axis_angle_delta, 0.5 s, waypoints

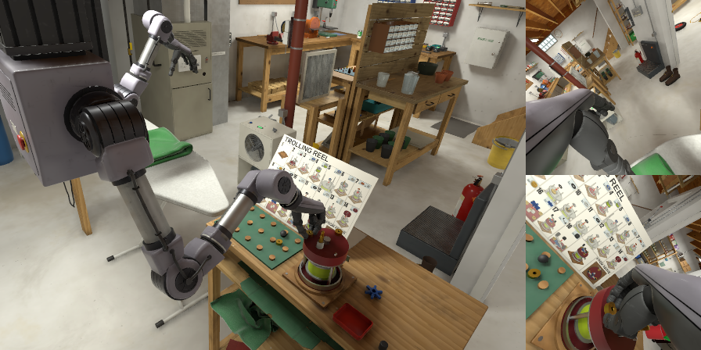R 477 -420 160, 5 -31 -95, 100 -2 6, 15, tips 15 32 123, 22 62 125, 5 62 124, -11 40 62, -27 38 56. L 592 425 416, 0 0 -100, -100 0 0, 96, tips 15 12 123, 26 -105 124, 5 -106 125, -16 -106 122, -40 -102 103. Base. Camera -188 -869 805, 61 61 -51, 73 -68 7

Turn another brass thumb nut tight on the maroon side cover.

right position: 0.3 0.0 0.1; rotation: -0.01 0.01 -1.00 61.4; gripper: 0.2; thumb: -0.1 0.0 0.0; index: 0.0 -0.1 0.0; middle: 0.0 -0.1 -0.1; ring: 0.0 0.0 -0.1; little: 0.0 0.0 -0.1
left position: 0.1 -0.1 0.0; rotation: -0.86 0.43 -0.26 0.1; thumb: 0.0 0.0 0.0
base: 0.0 0.0 0.0
